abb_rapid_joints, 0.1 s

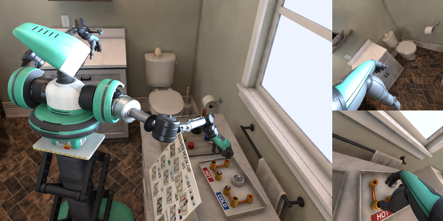R joints 87 121 -107 100 49 -64 93, 170 -732 916, -1 0 -100, -14 -99 0, 50, tips 15 15 124, 23 80 125, 6 80 125, -10 40 66, -21 39 60. L joints 94 31 -55 104 62 -108 58, 490 83 1238, 0 0 -100, -100 0 0, 96, tips 15 12 123, 21 -106 124, 4 -106 125, -13 -107 122, -28 -104 102. Torso joints 310. Base. Camera -918 -646 1884, 81 16 -56, 22 -97 4
T_ROB_R: MoveAbsJ [86.8,121.2,-106.6,99.7,48.9,-64.1,93.4], vmax, fine, tool0;
T_ROB_R: g_MoveTo 50.3;
T_ROB_R: Set_thumb [15.3,14.8,124.3];
T_ROB_R: Set_index [23.4,80.1,125.2];
T_ROB_R: Set_middle [6.3,80.1,125.3];
T_ROB_R: Set_ring [-9.7,40.3,65.9];
T_ROB_R: Set_little [-21.4,39.1,59.6];
T_ROB_L: MoveAbsJ [93.6,31.5,-55.3,104.2,61.9,-108.4,58.5], vmax, fine, tool0;
T_ROB_L: g_MoveTo 96.0;
T_ROB_L: Set_thumb [15.1,12.0,123.1];
T_ROB_L: Set_index [21.1,-105.7,124.2];
T_ROB_L: Set_middle [4.0,-106.2,125.3];
T_ROB_L: Set_ring [-12.5,-106.9,121.6];
T_ROB_L: Set_little [-28.1,-104.4,102.2];
Set_torso [309.5];
Set_base [0.0,0.0,0.0];

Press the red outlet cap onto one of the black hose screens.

T_ROB_R: MoveAbsJ [85.7,120.0,-105.8,106.6,47.2,-66.9,96.5], vmax, fine, tool0;
T_ROB_R: g_MoveTo 45.0;
T_ROB_R: Set_thumb [15.3,19.8,124.3];
T_ROB_R: Set_index [23.5,76.1,125.2];
T_ROB_R: Set_middle [6.3,77.1,125.3];
T_ROB_R: Set_ring [-9.7,40.3,63.9];
T_ROB_R: Set_little [-21.4,39.1,58.6];
T_ROB_L: MoveAbsJ [93.6,31.5,-55.4,104.1,61.9,-108.4,58.5], vmax, fine, tool0;
Set_base [0.1,-0.1,0.0];
